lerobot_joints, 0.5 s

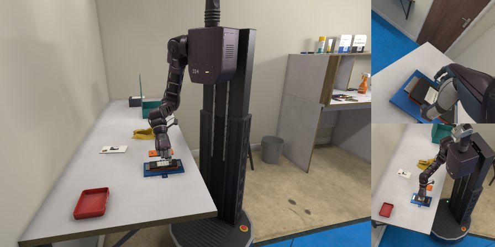R joints -13 22 -23 118 33 -64 -21, 296 -44 806, -9 8 -99, 64 77 0, 44, tips 13 0 100, 13 78 101, 6 37 62, -8 34 55, -18 33 50. Torso joints 755. Base. Camera 858 509 1257, -73 -59 -34, -63 78 -1
{"j1.pos": -13.1, "j2.pos": 21.6, "j3.pos": -23.2, "j4.pos": 118.4, "j5.pos": 33.3, "j6.pos": -64.4, "j7.pos": -20.8, "grip.pos": 55, "thumb_x.pos": 12.7, "thumb_y.pos": 0.4, "thumb_z.pos": 100.3, "index_x.pos": 12.9, "index_y.pos": 78.1, "index_z.pos": 101.0, "middle_x.pos": 5.6, "middle_y.pos": 36.6, "middle_z.pos": 62.0, "ring_x.pos": -8.4, "ring_y.pos": 33.6, "ring_z.pos": 55.4, "little_x.pos": -18.3, "little_y.pos": 33.3, "little_z.pos": 50.1, "t1.pos": 754.8, "forward.pos": 0.0, "left.pos": 0.0, "turn_left.pos": 0.0}

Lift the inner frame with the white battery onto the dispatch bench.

{"j1.pos": -13.2, "j2.pos": 21.3, "j3.pos": -24.0, "j4.pos": 113.8, "j5.pos": 33.8, "j6.pos": -60.3, "j7.pos": -23.1, "grip.pos": 55, "thumb_x.pos": 13.3, "thumb_y.pos": 1.2, "thumb_z.pos": 100.4, "index_x.pos": 12.9, "index_y.pos": 78.2, "index_z.pos": 101.0, "middle_x.pos": 5.6, "middle_y.pos": 36.6, "middle_z.pos": 62.1, "ring_x.pos": -8.0, "ring_y.pos": 33.7, "ring_z.pos": 55.9, "little_x.pos": -18.2, "little_y.pos": 32.7, "little_z.pos": 50.4, "t1.pos": 754.8, "forward.pos": -0.2, "left.pos": 0.1, "turn_left.pos": 0.0}
